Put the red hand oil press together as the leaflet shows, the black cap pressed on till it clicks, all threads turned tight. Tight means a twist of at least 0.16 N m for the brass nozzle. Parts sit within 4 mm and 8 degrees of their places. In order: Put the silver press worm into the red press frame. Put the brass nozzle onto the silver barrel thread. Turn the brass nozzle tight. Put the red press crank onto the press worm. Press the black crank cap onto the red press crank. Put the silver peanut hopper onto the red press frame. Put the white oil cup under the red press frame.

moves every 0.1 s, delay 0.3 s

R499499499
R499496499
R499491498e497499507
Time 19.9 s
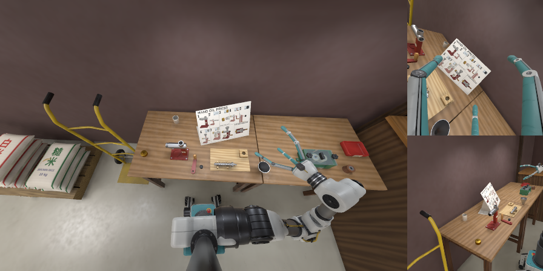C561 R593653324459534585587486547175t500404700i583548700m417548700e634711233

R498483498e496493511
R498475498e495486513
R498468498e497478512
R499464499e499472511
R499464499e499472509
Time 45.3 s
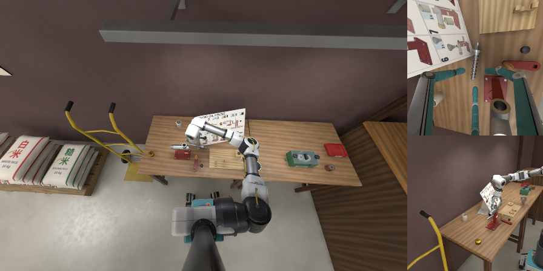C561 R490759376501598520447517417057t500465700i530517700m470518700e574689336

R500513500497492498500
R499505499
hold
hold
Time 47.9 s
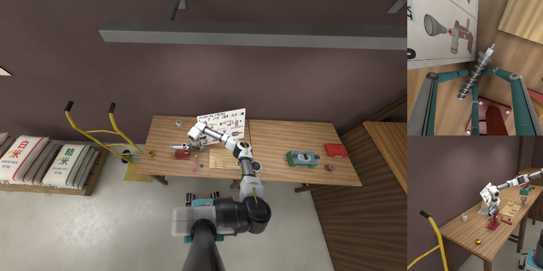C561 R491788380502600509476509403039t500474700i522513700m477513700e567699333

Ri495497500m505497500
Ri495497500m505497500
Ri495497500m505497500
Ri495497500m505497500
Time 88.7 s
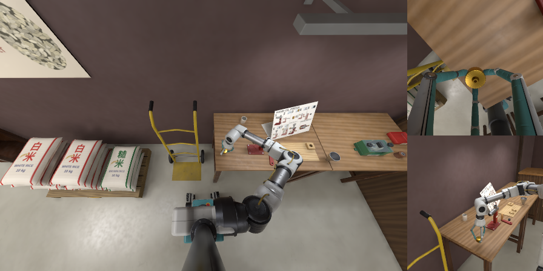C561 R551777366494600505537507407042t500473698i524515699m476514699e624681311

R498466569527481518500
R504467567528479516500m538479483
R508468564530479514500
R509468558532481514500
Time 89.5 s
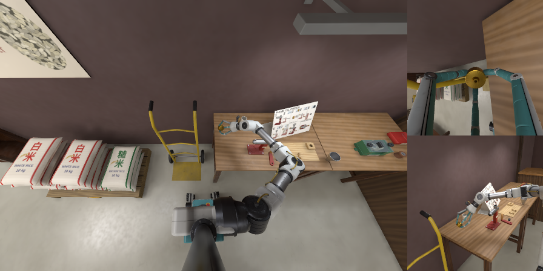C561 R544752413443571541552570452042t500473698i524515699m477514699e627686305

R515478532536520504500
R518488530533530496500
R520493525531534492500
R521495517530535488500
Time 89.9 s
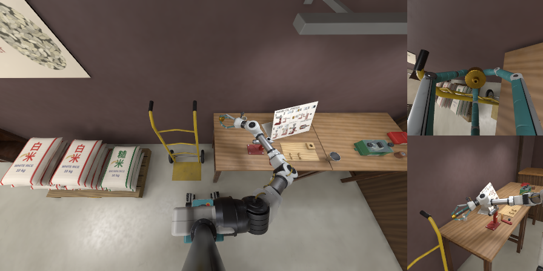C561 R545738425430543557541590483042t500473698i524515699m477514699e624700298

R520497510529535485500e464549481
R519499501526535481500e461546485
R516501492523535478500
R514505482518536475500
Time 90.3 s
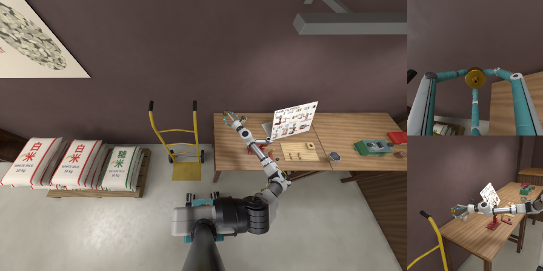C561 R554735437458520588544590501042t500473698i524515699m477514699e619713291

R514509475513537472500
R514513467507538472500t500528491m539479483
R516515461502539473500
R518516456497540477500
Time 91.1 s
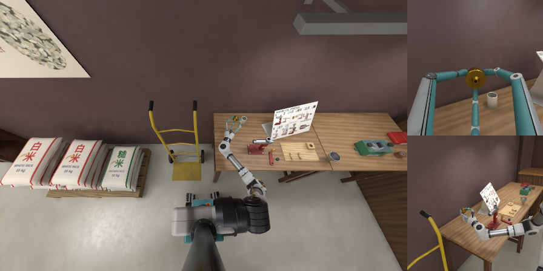C561 R575740424543489590579552468042t500473698i524515699m477514699e592737283

R519513442489545497500
R515511442490544500500i460476482
R512509444491541501500
R508507450493536502500
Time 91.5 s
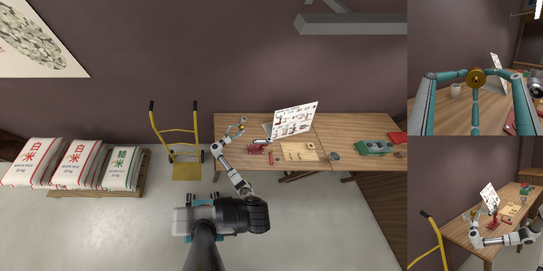C561 R587747404580492559557538427042t500473698i524515699m477514699e573743283

R505505458494529503500m538480483e463494514
R503503468496522503500e469495509
R502501477498515502500e475496506
R501499486499509501500
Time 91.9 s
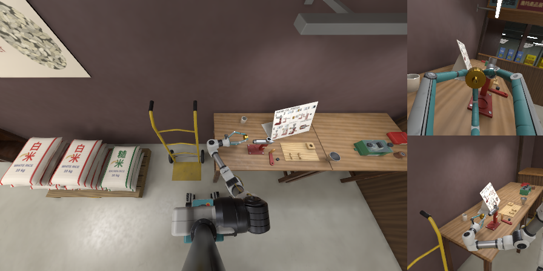C561 R594752384598497519519529406042t500473698i524516699m476514699e558743288

hold
hold
hold
hold
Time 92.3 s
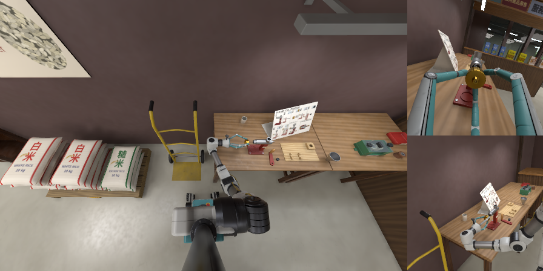C561 R595753375600500502501526403042t500473698i524516699m476514699e550742289

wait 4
Rt499528492m539480483
R500498499
R506496500500501500500e499500501
R512494501e498500501
R518492502500502500500e501499502
R519491501
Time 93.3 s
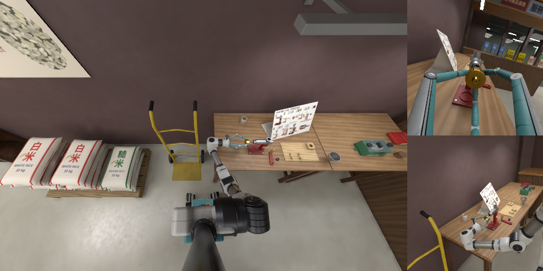C561 R595753375600500501501526403042t500473698i524516699m476514699e549742290

R518493501
R515495500
R511497499
R509497499
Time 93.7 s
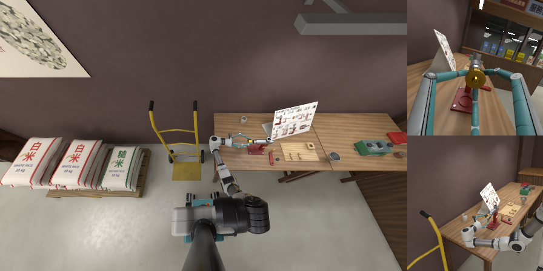C561 R600752376600500499499526403042t500473698i524516699m476514699e550742290

R508498499
R507498499
hold
hold
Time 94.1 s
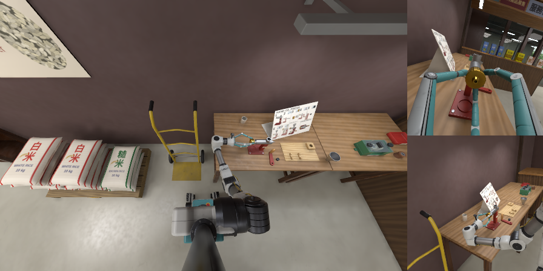C561 R605751376600500499499526403042t500473698i524516699m476514699e552742290

hold
R500498499504500500500
R500498499520500500500
R500498499539500499500
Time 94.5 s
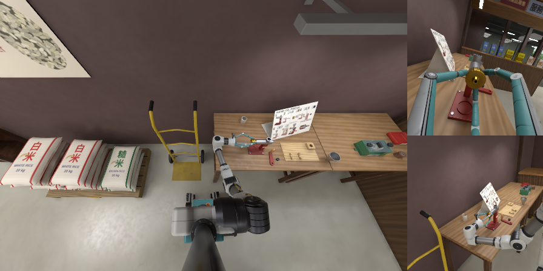C561 R607751376600500499499526403042t500473698i524516699m477515699e553742289

R500498499554501499500
R500499499561501499500
R500499499563501499500t499527492i460477482m540480482
R500499499563500498500
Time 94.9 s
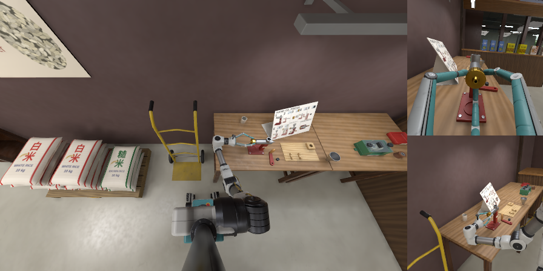C561 R607751376600500499499549413042t500474698i524516699m477515699e553742289

R500499499563500498500
R500499499563500498500
R500499499563500499500t499528492i459478482m538479483
R500499499564500499500
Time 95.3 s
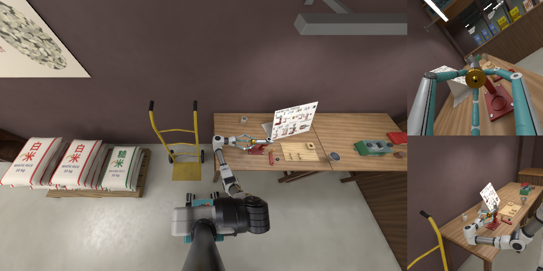C561 R607751376600501499499591458042t500473698i525515699m478515699e553742290

R500499499564500499500
R500499499564501499500
R500499499563501499500
R500499499563501499500t499529491i458479482
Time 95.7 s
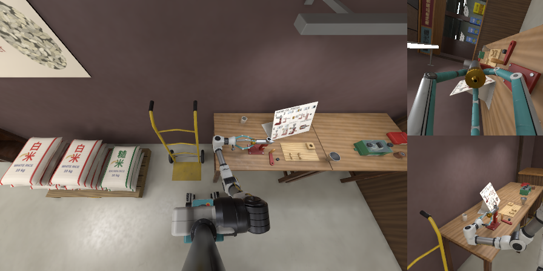C561 R607751376600500499500593536042t500473699i525514699m478514699e552742289

R500499499563500499500
R500499499563500499500
R499499499564500498500
R499499500564501498500t499529491m538481484
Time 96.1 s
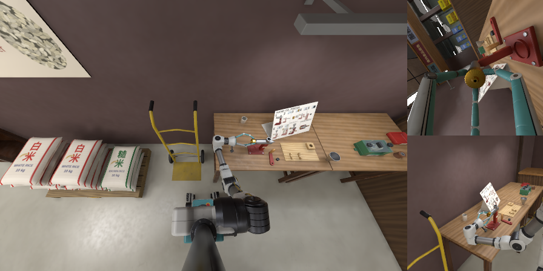C561 R607751376600501499501547588042t500472699i524515699m477514699e552742290

R499499500564501499500
R499499500563500499500
R499499500563500499500
R499499500563500498500
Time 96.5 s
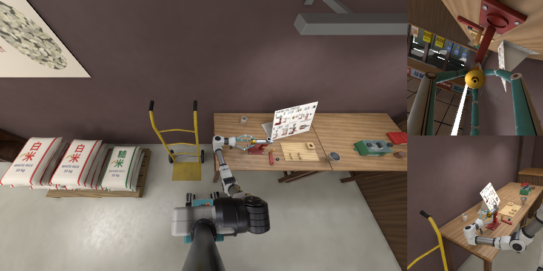C561 R608751376600500499501486599042t500473699i524515699m477514699e551742289

R499499500564501499500
R499498500564501499500
R499498500564500499500
R499498500563500499500
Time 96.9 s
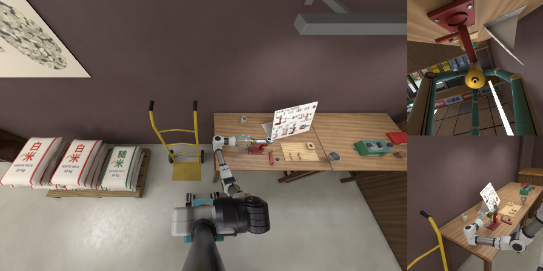C561 R608751376600500499501419559042t500473699i523515699m476514699e551742289

R499498500563500498500
R499498500564501499500t499528491i461477482
R499498500564501499500
R500498500564500499500
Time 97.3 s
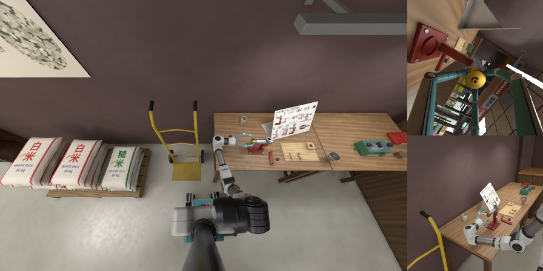C561 R607751376600501499501400500042t500473699i523516699m476514699e551742289

R500498499558500499500
R500498499540500499500
hold
hold
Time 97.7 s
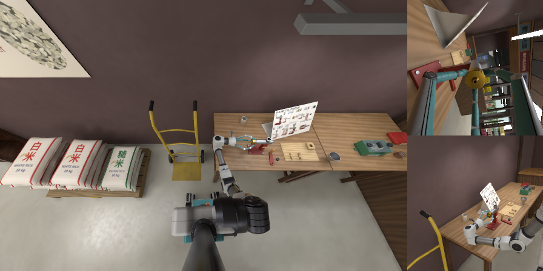C561 R608751376600501499500431428042t500473698i523516699m476514699e550742289

Rt499527492m540482483
hold
Rt499525493i464479485m536483486
R499498499t500511497i483490495m517492495
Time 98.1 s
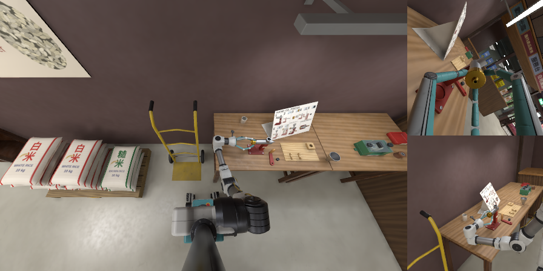C561 R608751376600501499500451413042t500473698i523516699m476514699e550742289

Rt500499500i500500501m500500501
Rt500499500i501500500m499500500
Rt500499500i501501500m499501500
Rt500499500i501501499m499501499
Rt500497500i503502500m498502500
Rt500494500i505501500m496502500
hold
Rt500498501m498501500
R499499499499500500500t500500501
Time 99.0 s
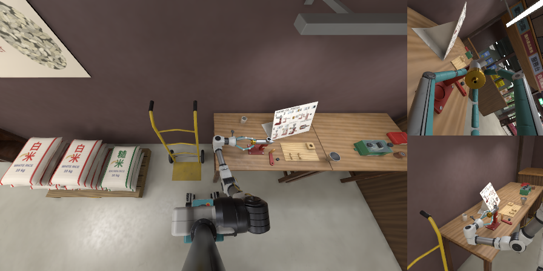C561 R608751376600501499499451413051t500469699i527518699m472517699e550742289

R499499498483499500500
R498499498460498500500
R498499498439498500500
R498498498428499500500
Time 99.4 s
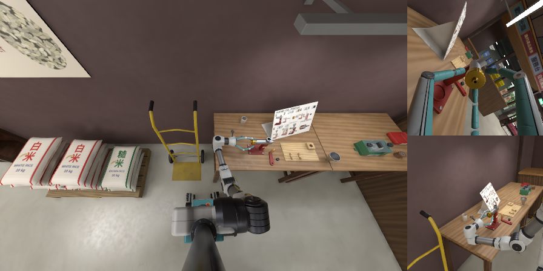C561 R608751376600501499500451413057t500465699i530518699m470518699e550742289

R498498498424499499500
R499499499424500500500
R499499499423500500500
R499499499423500500500
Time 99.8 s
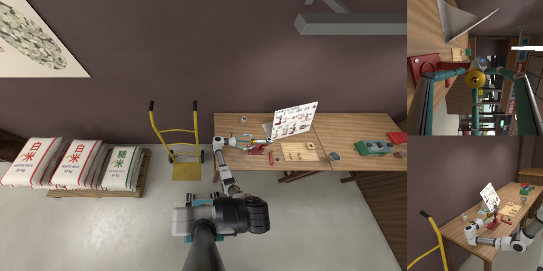C561 R607751376600500501500408461057t500465700i530518699m470518699e551743288

R499498499423500500500
R499498499423500500500
R499498499424500500500
R499498499423500500500
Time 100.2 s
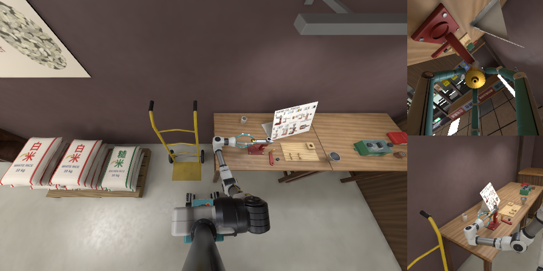C561 R607751376600500501500411545057t500465700i530518699m470518699e551743288

R499499499423500500500
R500499499423500499500
R499499499423500499500
R499498499423500500500
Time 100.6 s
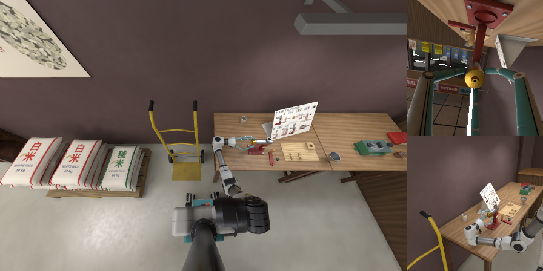C561 R607751376600500501499477597057t500465700i530518699m470518699e552743288

R499498499424501500500
R499498499424501500500
R499499499423500500500
R499499499423500500500
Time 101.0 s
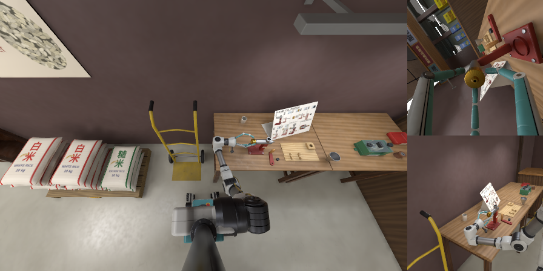C561 R607751376600500501499550586057t500465700i530518699m470518699e553743288

R499498498423500500500
R499498498423500500500t500501500i500499500m501499500
R499498499423500500500t500502500i498498500m503498500
R499499499423500500500t500508498i490494498m510494498
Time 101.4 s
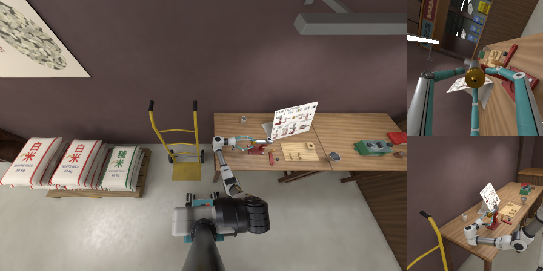C561 R607751376600500501500600507057t500465700i530518699m470518699e554743288

R499499499424500500500t500501500i498499500m501499500
R499499499424500500500t500500501m500500501
R499498499441500500500t500506499i493495498m509496498
R499498499464500500500t500519495i477486493m524487492
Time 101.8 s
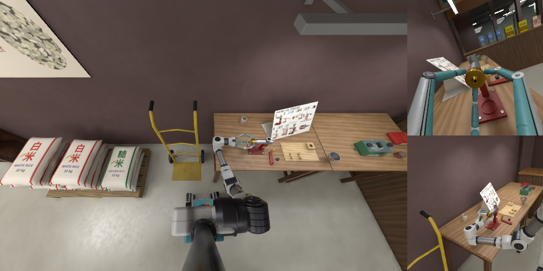C561 R607751376600500501500569428046t500470699i525515699m474514699e555743288

Rt500529490i464479486m536479485
Rt500529490i464478485m538479484
Rt500528491
hold
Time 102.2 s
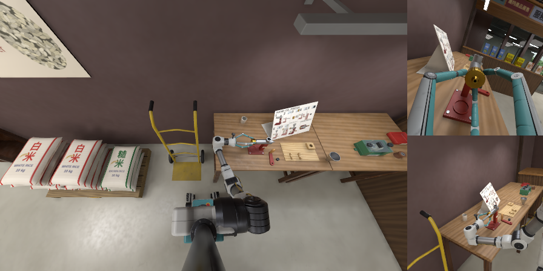C561 R607751376600500500500515401043t500472698i524514698m476513699e556742289

Rm538480484
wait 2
R499498499524499500500
R499499499548499500500
R499498499567500500500
R499498499574500500500
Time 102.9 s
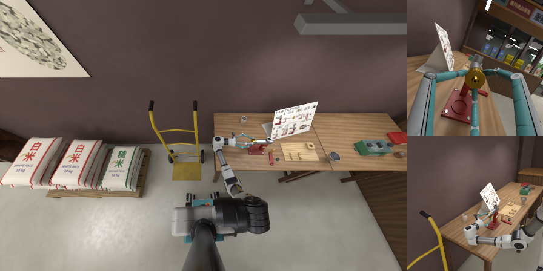C561 R607751376600500500500513401042t500473698i523515698m476513699e555742289

R499498499576500500500
R499499499577500499500
R499499499577500499500
R499499499577500499500
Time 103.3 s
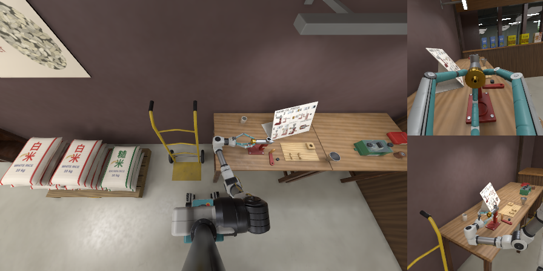C561 R607751376600500501500568427042t500473698i524514698m477514699e555743288

R499498499578500500500
R499498498578500500500
R499498499578500500500
R499499499577500500500i463479485m536479485
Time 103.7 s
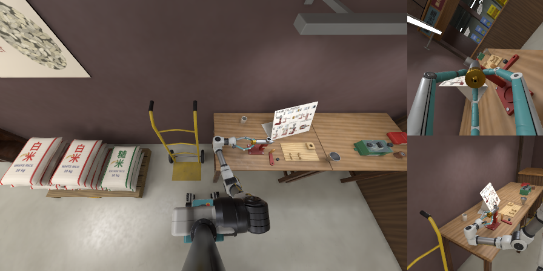C561 R607751376600500501500600504042t500473698i524514698m477514698e554743288

R499499499577500499500
R499499499577500499500
R499499499577500500500
R499499499577500500500
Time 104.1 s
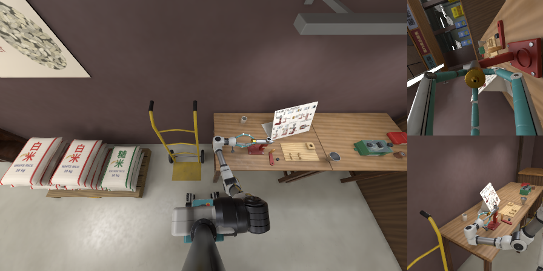C561 R607751376600500501499569572042t500473698i524514698m477514698e553743288

R499498499577500500500
R499499499577500500500
R499498499577500500500
R499498499577500500500
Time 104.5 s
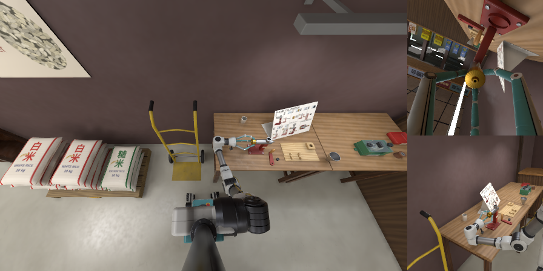C561 R608751376600500501499489599042t500473698i524514698m476513699e552743288

R499498499577500500500
R499498499578500500500
R499498499578500500500
R499498499578500500500
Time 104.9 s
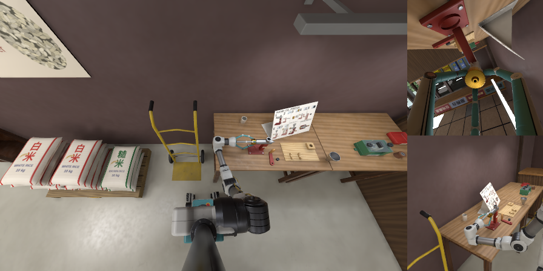C561 R608751376600500501500412547042t500473698i524514698m477514699e552743288

R499498499577500500500
R499498499573500500500t500520495i472485490m528484490
R499498499553500500500t500507499i490495498m510494498
R499498499530500500500t500499500i501500500m500501500
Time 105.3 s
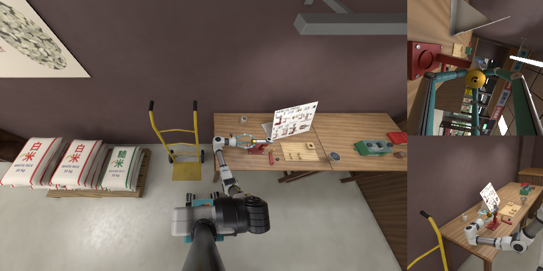C561 R608751376600500501501407462042t500473698i524514698m476513699e551743287

Rt500499500i501500500m499501500
Rt500499500i502501500
R499499499t500498500m499500500
Rt500497500i503502500m498501500
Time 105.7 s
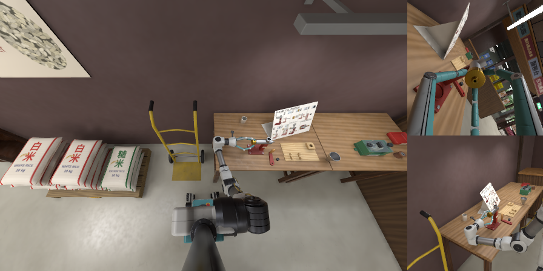C561 R608751376600500501501447415043t500472699i524515699m475514699e551743287

Rm498501500
Rm497502500
Rt500499500i502501500
Rt500498500m498501500
Rt500498501i502501501
hold
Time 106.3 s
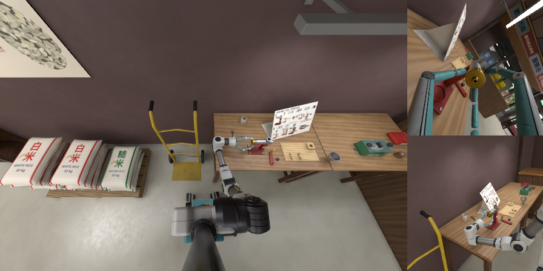C561 R608751376600500501501452412052t500467699i528517699m472516699e551743287

hold
R499498499476500500500
R499498499452500500500
R499498499433500500500
R499499499426500499500
R499499499424500499500
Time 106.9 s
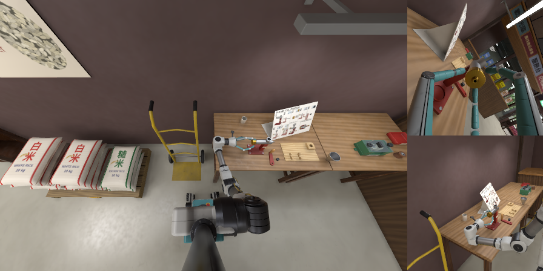C561 R608751376600500501501448415057t500465700i531518700m470517699e551743287

R499499499423500500500
R499498499423500500500
R499498499423500500500
R499498499423500500500
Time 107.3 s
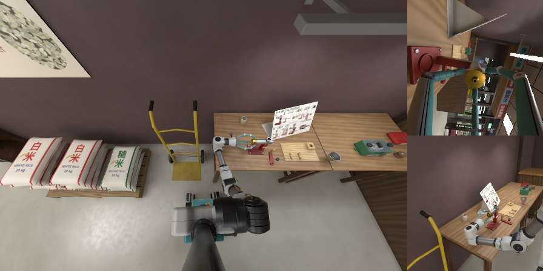C561 R608751376600500501500403477057t500465700i531518700m470517699e552743287

R499498499423500500500
R499498499423500500500
R499499499423500500500
R499499499423500500500
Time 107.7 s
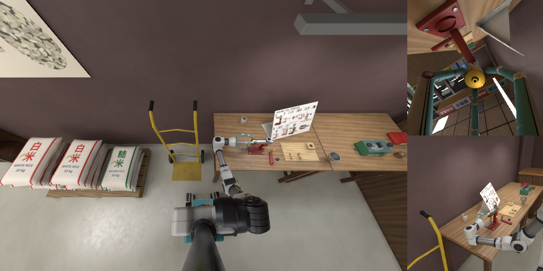C561 R608751376600500501499414550057t500465700i531518700m470517699e552743287

R499499499423500499500
R499498499424500499500e499499502
R499498499424500499500
R499499498423501500500
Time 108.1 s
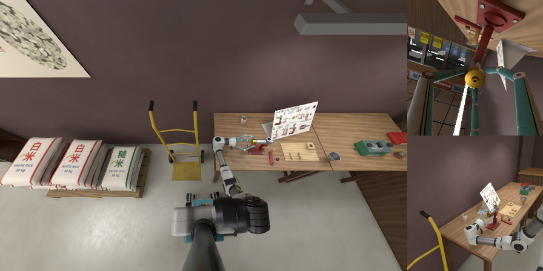C561 R608751376600500501499494600057t500465700i531518700m470517699e553743288

R499499499423501500500
R499499499423500500500
R499498499423500500500
R499498498423500500500
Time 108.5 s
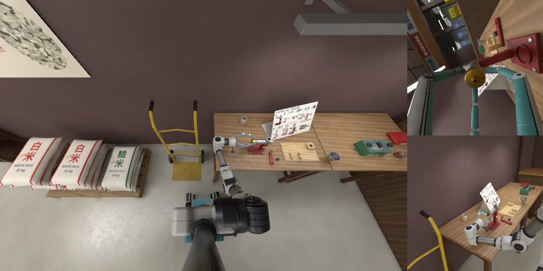C561 R608751376600500501499572570057t500465700i531518700m470517699e553743288

R499498498423500499500t500502500i498498500m502499500
R500498499423500500500t500504499i495497499m504498499
R500499499423500500500t500511498i487492497m513493498
R499499499423500500500t500502500i497499500m502499500
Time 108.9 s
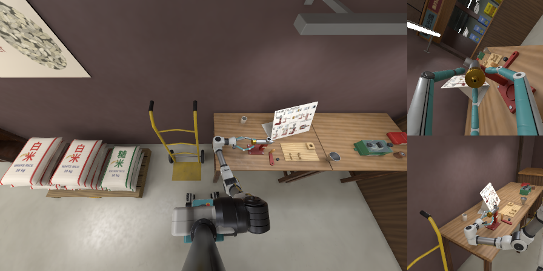C561 R608751376600500501500599490057t500465700i531518700m470517699e554743288

R499499499427500500500i501500501
R499498499448500500500t500510498i487492497m513493497
R499498499471500500500t500522494i472483490m528485491
R499498499t500529490i463478484m537479485
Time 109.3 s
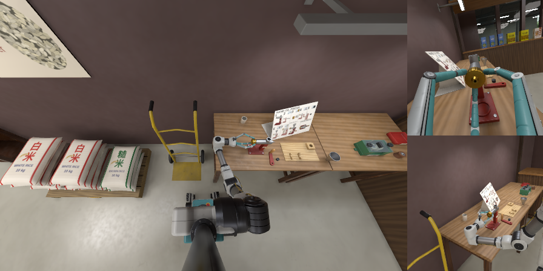C561 R608751376600500501501556417046t500470699i525515699m474514699e555743288

Rm536480485
Ri465478485
hold
Rm537481485
